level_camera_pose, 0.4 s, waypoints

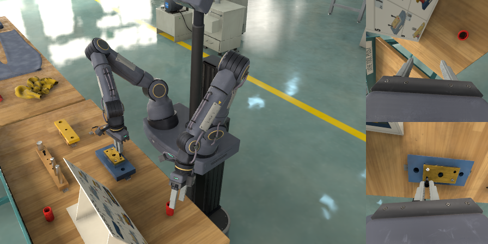R -280 967 1136, 0 100 1, -74 -1 67, 11. L -5 906 778, -17 91 -39, 41 42 81, 70. Base. Camera 1087, 1 58 81, 100 -2 0
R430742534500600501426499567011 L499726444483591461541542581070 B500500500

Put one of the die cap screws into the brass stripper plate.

R430742534500600500400500499000 L499726444484591461541542581070
